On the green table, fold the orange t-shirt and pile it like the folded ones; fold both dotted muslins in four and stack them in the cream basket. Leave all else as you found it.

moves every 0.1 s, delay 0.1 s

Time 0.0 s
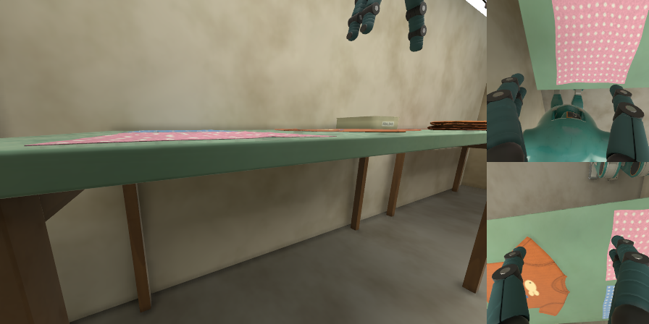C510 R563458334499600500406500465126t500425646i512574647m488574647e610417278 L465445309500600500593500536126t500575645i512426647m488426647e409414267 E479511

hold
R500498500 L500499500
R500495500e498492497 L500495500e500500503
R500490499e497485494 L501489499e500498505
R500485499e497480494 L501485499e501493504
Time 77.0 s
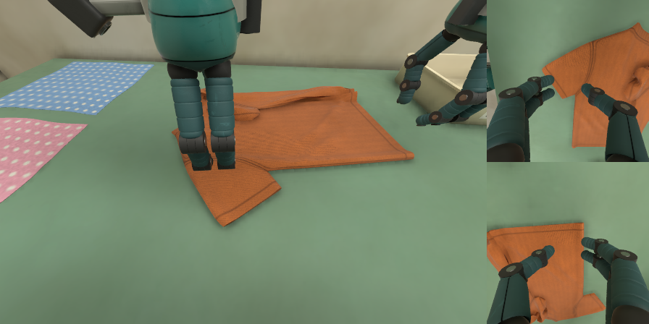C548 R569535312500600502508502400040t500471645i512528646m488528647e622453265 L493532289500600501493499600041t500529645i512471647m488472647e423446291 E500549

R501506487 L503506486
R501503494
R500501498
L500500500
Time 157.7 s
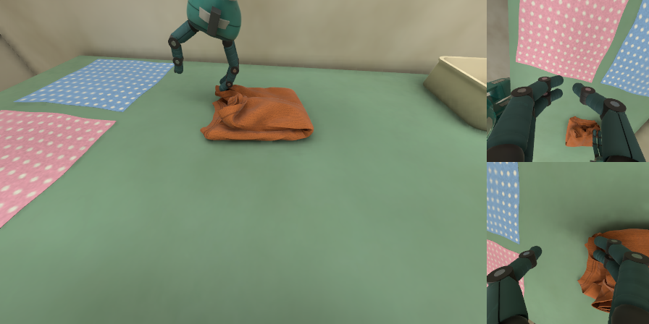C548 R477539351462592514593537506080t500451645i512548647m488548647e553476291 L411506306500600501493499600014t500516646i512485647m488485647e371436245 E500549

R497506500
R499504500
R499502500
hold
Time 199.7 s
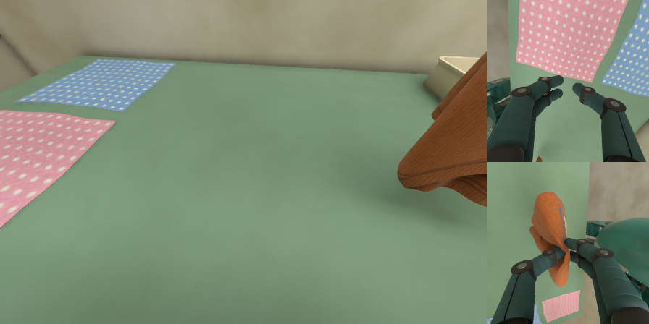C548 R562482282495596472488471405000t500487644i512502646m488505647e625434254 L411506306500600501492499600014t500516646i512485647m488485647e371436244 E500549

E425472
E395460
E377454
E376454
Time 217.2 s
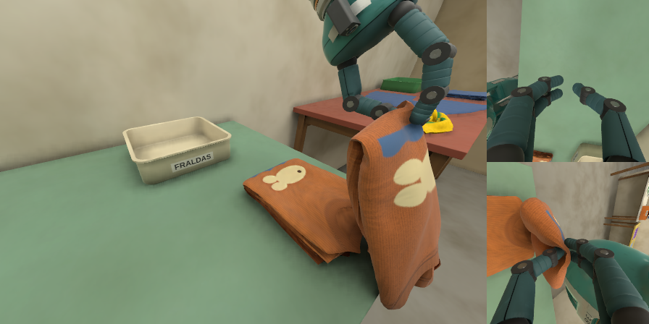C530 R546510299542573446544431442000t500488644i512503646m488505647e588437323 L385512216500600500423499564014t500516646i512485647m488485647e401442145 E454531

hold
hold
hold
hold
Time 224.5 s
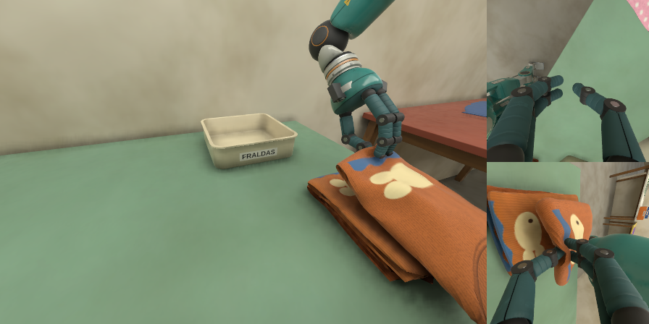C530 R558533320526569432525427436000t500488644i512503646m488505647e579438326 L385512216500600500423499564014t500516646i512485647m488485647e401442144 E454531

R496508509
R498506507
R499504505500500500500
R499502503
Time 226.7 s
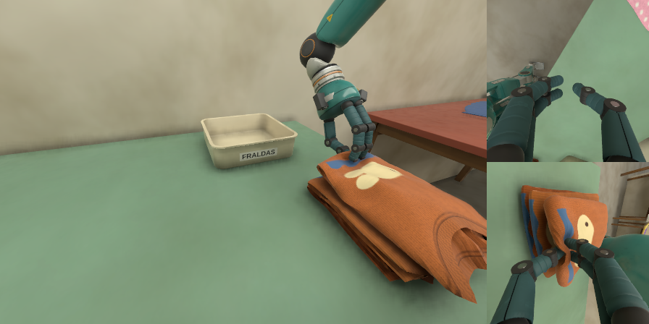C530 R555540329524575439527434430000t500488644i512503646m488505647e573440327 L385512216500600500423499564014t500516646i512485647m488485647e401442144 E454531

R496507510505500502500
R496507510505500502500
R496506511506500502500
R496505509505500502500
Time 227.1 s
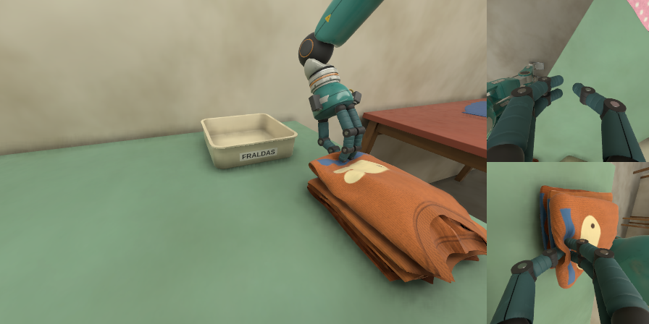C530 R553543334521581445529441425000t500488644i512502646m488505647e572440328 L385512216500600500423499564014t500516646i512485647m488485647e401442144 E454531

R497504506504500502500
R499502503
hold
hold
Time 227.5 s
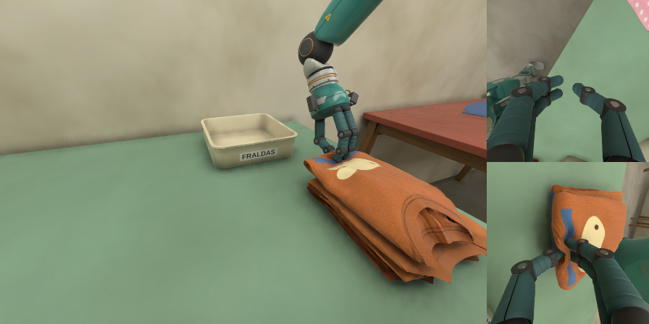C530 R552544336520583448530444423000t500488644i512502646m488505647e573440328 L385512216500600500423499564014t500516646i512485647m488485647e401442144 E454531

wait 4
E500503
E500517
E500534
E500542
E500533
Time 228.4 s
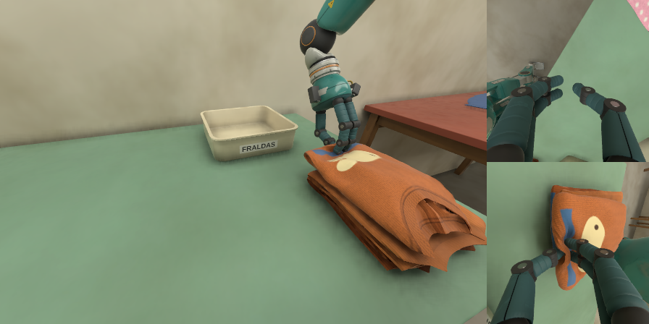C534 R552542336520583448530444423000t500488644i512502646m488505647e573439328 L385511217500600500423499564014t500516646i512485647m488485647e401441145 E454535

hold
hold
hold
hold
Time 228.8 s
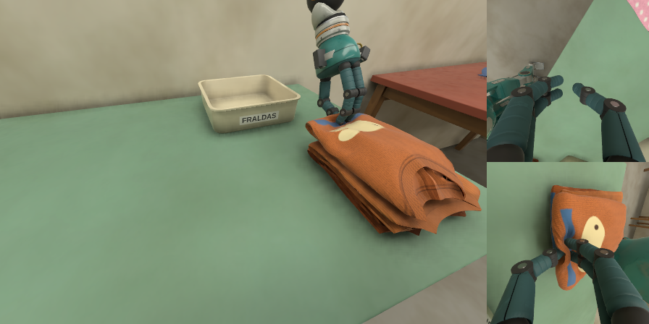C540 R552540338520583448530444423000t500488644i512502646m488505647e573437329 L385509218500600500423499564014t500516646i512485647m488485647e401438146 E454541

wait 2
R501502499
R501503498
R502504496
R503504496501500500500
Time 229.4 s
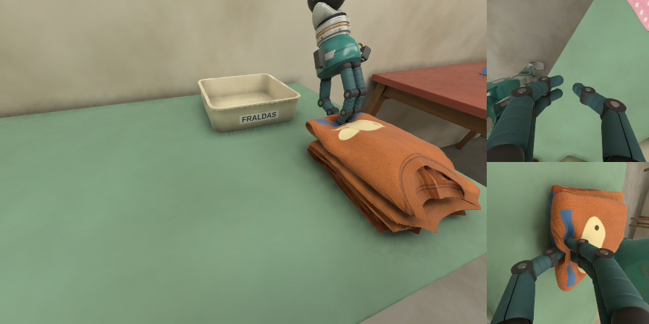C540 R552541337520583448530444423000t500488644i512502646m488505647e573437329 L385509218500600500423499564014t500516646i512485647m488485647e401438146 E454541

R503504496
R502504495
R502504495501500500500
R502504497
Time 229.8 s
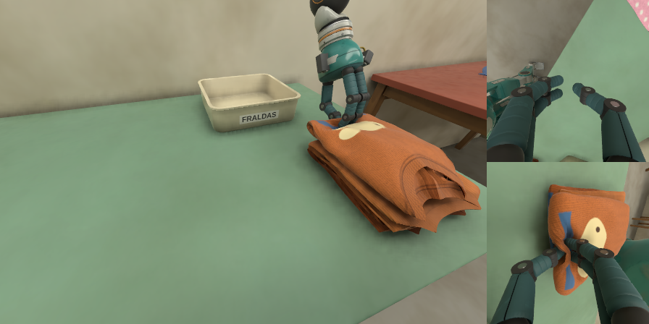C540 R553543335520584449530445422000t500488644i512502646m488505647e574437329 L385509218500600500423499564014t500516646i512485647m488485647e401438146 E454541

R502503498
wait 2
Rt500518491
Rt500510495i500496496m500493495
Rt500494500i500514500m500511499
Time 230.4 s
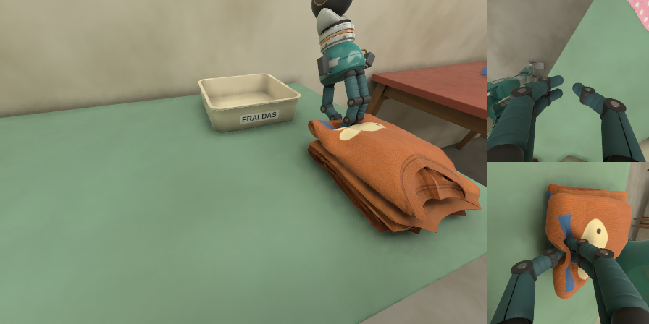C540 R554543335520584450530446422000t500488644i512502646m488505647e574437329 L385509218500600500423500564014t500516646i512485647m488485647e401438146 E454541

Rt500482501i500526501m500522500
Rt500479502i500526501m500525500
Rt500484502i500524501m500519501
Rt500494501m500509501
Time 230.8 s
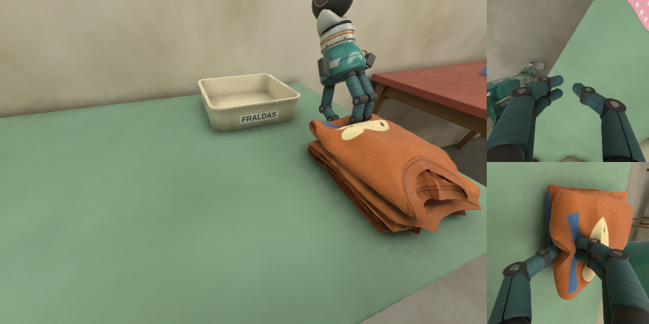C540 R554544334520584449530446422037t500471645i512526646m488526646e574437329 L385509218500600500423499564014t500516646i512485647m488485647e401438146 E454541

Rt500499500i500504500m500503500
Ri500498500
Ri500496500
hold
hold
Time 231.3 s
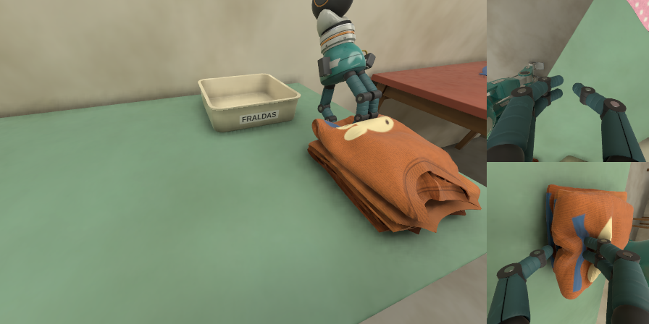C540 R554544334520584449530446422045t500468645i512531646m488531646e574437329 L385509218500600500423499564014t500516646i512485647m488485647e401438146 E454541

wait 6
R499499500
R499496502501500501500
R499492503503500501500
R499486504505500502500
R499482503507500503500
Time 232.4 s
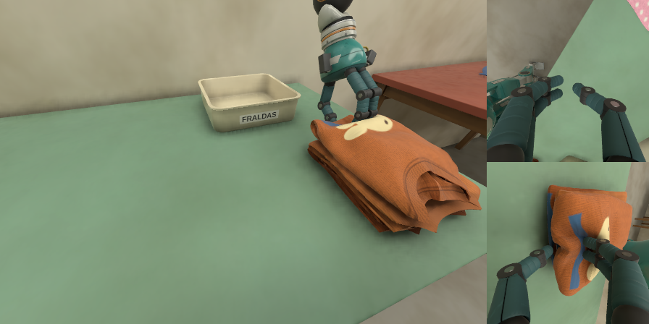C540 R553541335519586452531448420045t500468645i512531646m488531646e578434328 L385509218500600500423499564014t500516646i512485647m488485647e401438146 E454541

R500479500508500503500
R502479497508500503500
R502479496509500503500
R502481494509500503500
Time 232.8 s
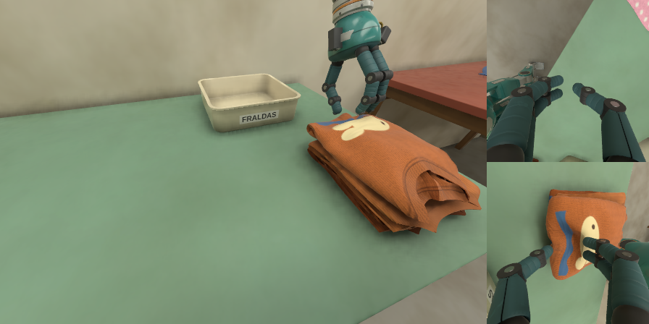C540 R554532336514592463533460414045t500468645i512531646m488531646e593431322 L385509218500600500423499564014t500516646i512485647m488485647e401438146 E454541

R501483492508500504500e557538485
R501485490508499504500e555558484
R503486488509500503500e543557483
R506487485509500503500e531543481
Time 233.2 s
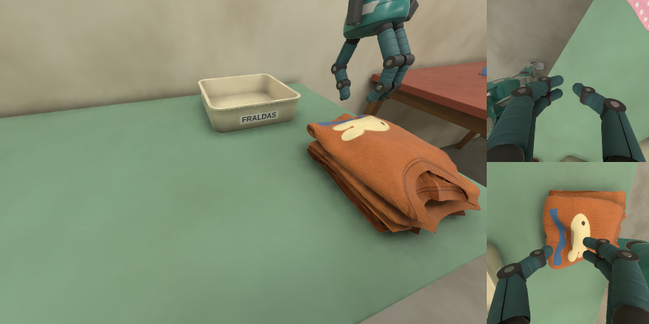C540 R554526333509596474535472411045t500468645i512531646m488531646e612446317 L385509218500600500423499564014t500516646i512485647m488485647e401438146 E454541

R505486482508500503500e525526480
R507489481507500503500e519521481
R506492484506500502500e515516484
R504495488505500502500
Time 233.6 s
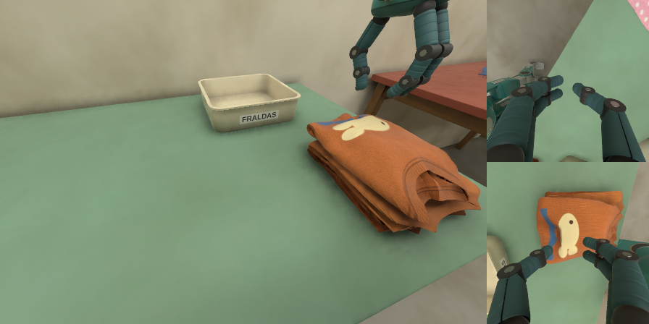C540 R557520325504599488536487407045t500468645i512531646m488531646e625462306 L385509218500600500423499564014t500516646i512485647m488485647e401438146 E454541

R502498493
hold
hold
hold
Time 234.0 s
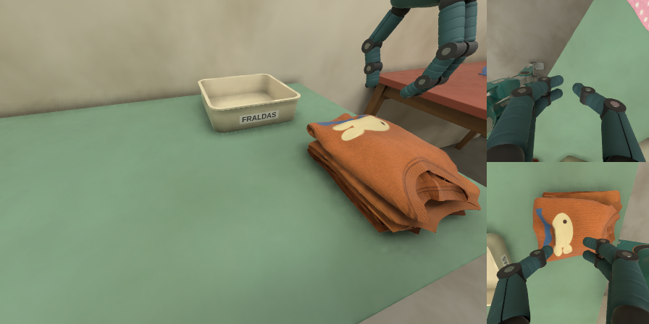C540 R558519323503600492536491407045t500468645i512531646m488531646e627464304 L385509218500600500423499564014t500516646i512485647m488485647e401438146 E454541

R503503500
R507507499501500500500
R511511498
R513514497501500501500
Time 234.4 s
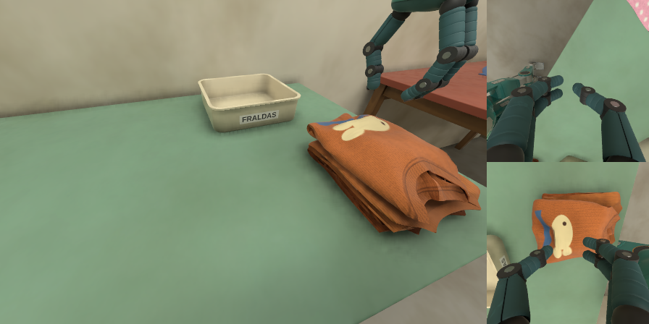C540 R559520322503600492535491407045t500468645i512531646m488531646e628465303 L385509218500600500423499564014t500516646i512485647m488485647e401438146 E454541

R513516497502500501500
R511516498
R507516498502500501500
R504517499
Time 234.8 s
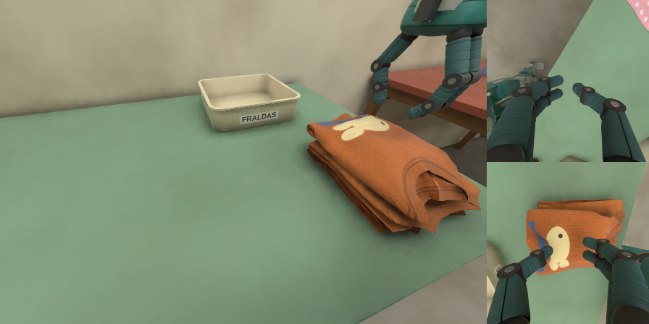C540 R564527322502600494536493407045t500468645i512531646m488531646e632470296 L385509218500600500423499564014t500516646i512485647m488485647e401438146 E454541

R502518499
R501518500
R500519500
R500518500
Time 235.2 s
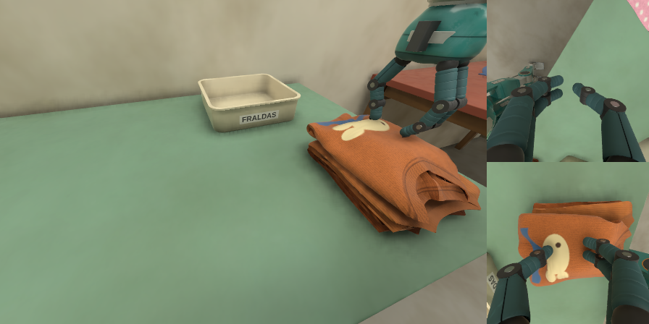C540 R566536321501600495536495407045t500468645i512531646m488531646e633473294 L385509218500600500423499564014t500516646i512485647m488485647e401438146 E454541

R500515500
R500512500
hold
R500503500
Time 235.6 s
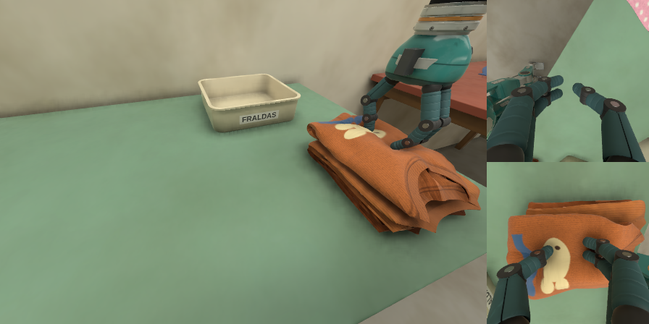C540 R566541321502600495536495407045t500469645i512530646m488531646e633475294 L385509218500600500423499564014t500516646i512485647m488485647e401438146 E454541

Rm500499501
hold
R501499500t500499501
R501495500
R500491500i500501501
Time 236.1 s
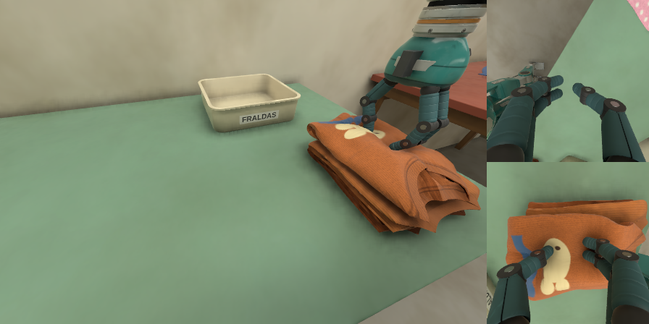C540 R566541321501600495536495407044t500469645i512530646m488530647e633475294 L385509218500600500423500564014t500516646i512485647m488485647e401438146 E454541

R499488500t500499500
R498487499t500499500
R495487498t500500499i500499500
R490488496e496492509
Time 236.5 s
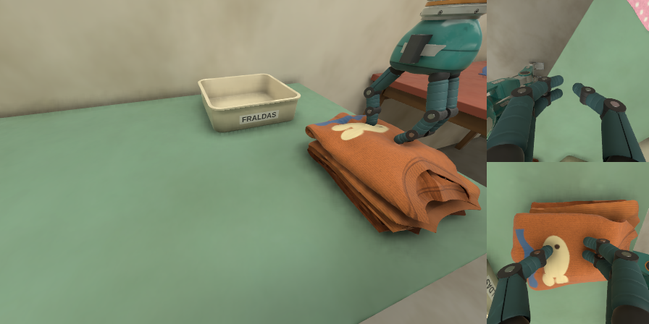C540 R565536321501600495535495407046t500468646i512531647m488530647e633473295 L385509218500600500423499564014t500516646i512485647m488485647e401438146 E454541

R486490495t500501500m500501500
R484494494
R483499493
R483503493
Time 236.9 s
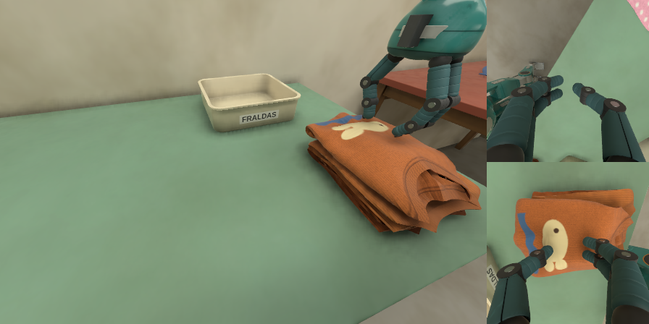C540 R560532319502600495536495407045t500469645i512531647m488530647e630470299 L385509218500600500423499564014t500516646i512485647m488485647e401438146 E454541

R484506494
R488509496
R493511498
R497514499
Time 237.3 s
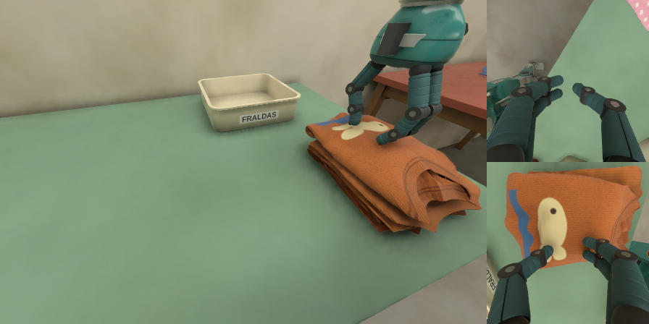C540 R553534316502600495536495407045t500469646i512530647m488531647e625467306 L385509218500600500423499564014t500516646i512485647m488485647e401438146 E454541

R499515499
R499513500
R500509500
R500505500e500497501
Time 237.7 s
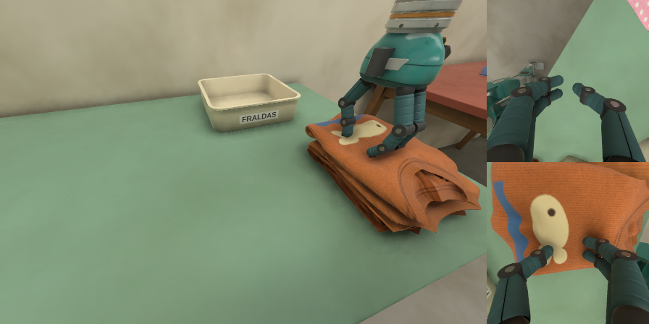C540 R552540316502600495536495407044t500469646i512530647m488531647e624468308 L385509218500600500423499564014t500516646i512485647m488485647e401438146 E454541

Rt500499500e499498501
Ri500501500
Rm500500499
R500498500
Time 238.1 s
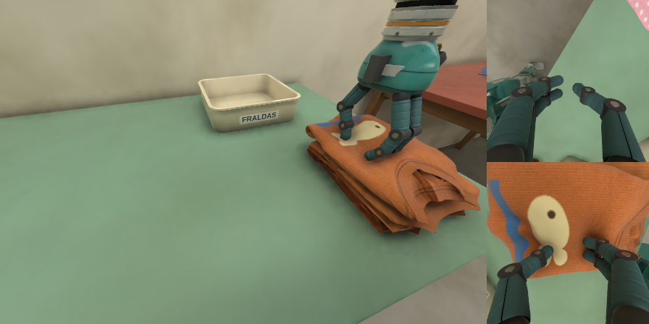C540 R552542316502600495536495407044t500469645i512530647m488531647e623467308 L385509218500600500423499564014t500516646i512485647m488485647e401438146 E454541

R500493500501500500500i500501500
R500489500t500499500
R501487499500500500500
R501486499
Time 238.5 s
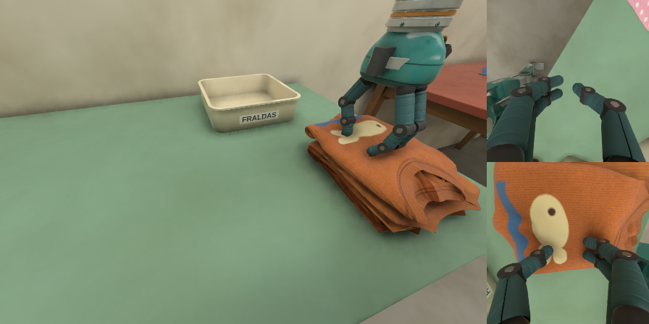C540 R552538316502600496536496407045t500468645i512531647m488531646e624467307 L385509218500600500423499564014t500516646i512485647m488485647e401438146 E454541

R502486498
R507486496
R512487494
R512491494
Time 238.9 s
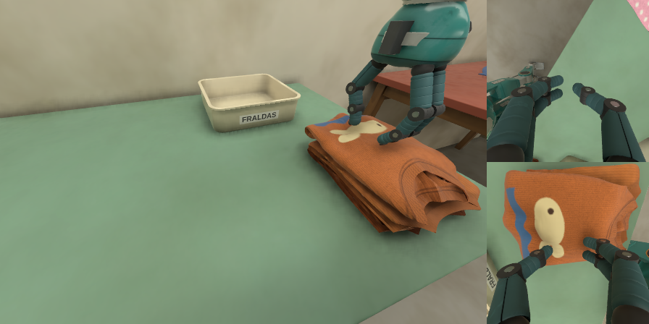C540 R554532315501600496536496407046t500468645i512531647m488530646e628468303 L385509218500600500423499564014t500516646i512485647m488485647e401438146 E454541

R510495496e507495490
R509496497e505470493
R506496497e500453498
R502498497e497467501
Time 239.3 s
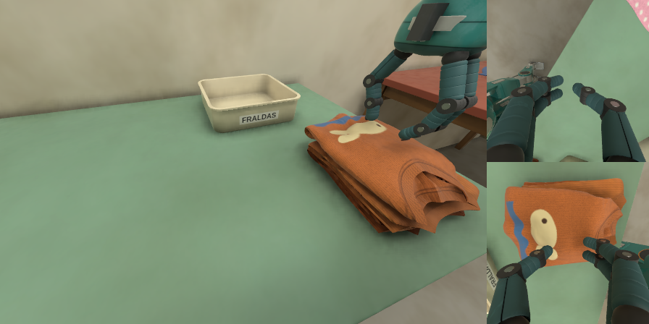C540 R559529313502600496536496407046t500468645i512531647m488530646e630458300 L385509218500600500423500564014t500516646i512485647m488485647e401439146 E454541

Re498487501
hold
hold
R499497504499500499500
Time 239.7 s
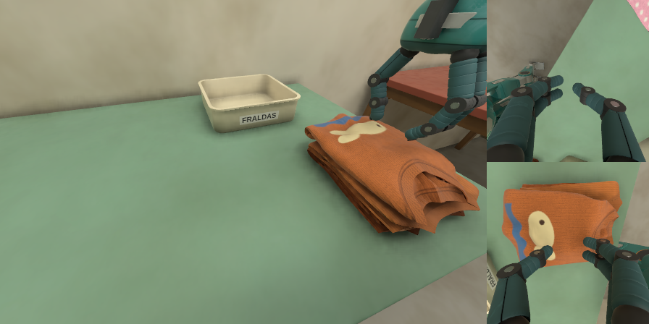C540 R559529312502600496536496407046t500468645i512531647m488530646e629455300 L385509218500600500423499564014t500516646i512485647m488485647e401439146 E454541

R497493508497500499500e496503506
R496490514495500498500e494504510
R496489518494500498500
R495489521493500497500
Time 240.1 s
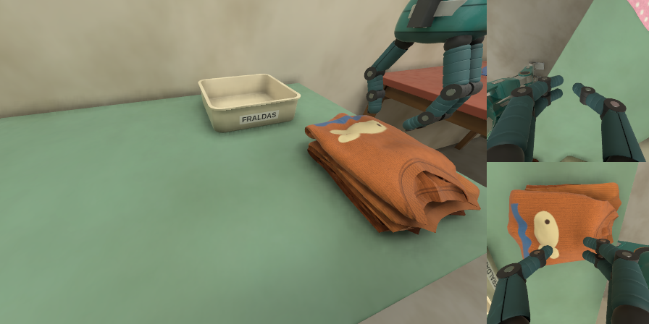C540 R558525317504599491536490407046t500468645i512531647m488531646e626455304 L385509218500600500423500564014t500516646i512485647m488485647e401438146 E454541

R495492521492500497500
R495494521493500497500
R495496521493500497500
R495498520492500497500
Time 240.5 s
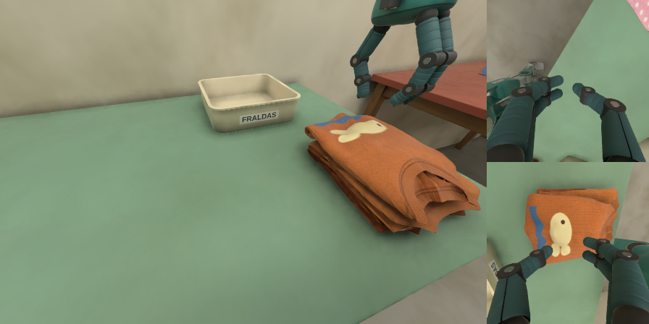C540 R556522325507598481535480409046t500468645i512531647m488530646e620450310 L385509218500600500423499564014t500516646i512485647m488485647e401438146 E454541

R496500520492500497500
R498504522492500496500
R499509523491500496500
R499513522491500497500
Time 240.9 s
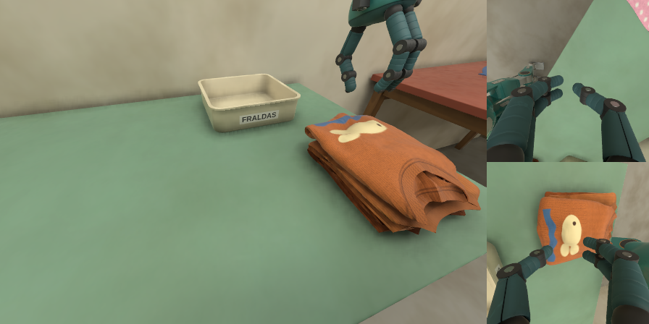C540 R554523335513593467534464413046t500468645i512531647m488530646e603437320 L385509218499600500423499564014t500516646i512485647m488485647e401438146 E454541

R499516519492500497500
R499518513494500497500e458491513
R500519507496500498500e465496510
R500519503e474499507
